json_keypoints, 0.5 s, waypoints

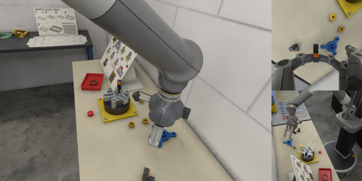R 618 -215 112, 5 3 -100, 91 41 5, 12, tips 0 -20 157, 30 100 175, 0 15 159, -30 99 175. Camera 337 -386 523, 54 59 -60, 77 -64 7
{"arm": {"points": [612.7, -218.3, 231.5, 603.8, -221.7, 110.9, 632.8, -208.6, 112.5], "thumb": [0.0, -20.4, 157.2], "index": [30.3, 99.8, 174.6], "middle": [0.0, 14.7, 159.5], "ring": [-30.3, 99.4, 175.0]}}

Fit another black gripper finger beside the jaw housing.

{"arm": {"points": [634.0, -70.9, 282.8, 629.5, -70.3, 162.4, 648.7, -64.8, 163.4], "thumb": [0.0, -10.4, 152.0], "index": [30.3, 99.5, 174.8], "middle": [0.0, -0.6, 150.8], "ring": [-30.3, 99.1, 175.1]}}
